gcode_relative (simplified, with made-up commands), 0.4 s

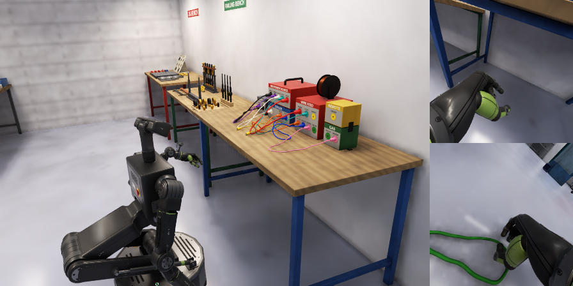R 83 -428 17, 6 -1 -100, -12 -99 0, 8, tips 18 31 106, 18 63 108, 6 44 74, -10 40 66, -22 39 59. L 460 352 579, 42 -66 -62, -85 -53 -1, 18, tips 15 -23 124, 15 -70 126, 6 -43 74, -10 -40 66, -21 -39 60. Base. Camera -385 -1443 1457, 45 83 -34, 87 -49 -5

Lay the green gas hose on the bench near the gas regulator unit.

T1 G91 G1 X0.5 Y-1.8 Z-8.4 A0.0 B0.0 C0.0 S7.6
T2 G91 G1 X0.0 Y0.0 Z0.0 A0.0 B0.0 C0.0 S18.3
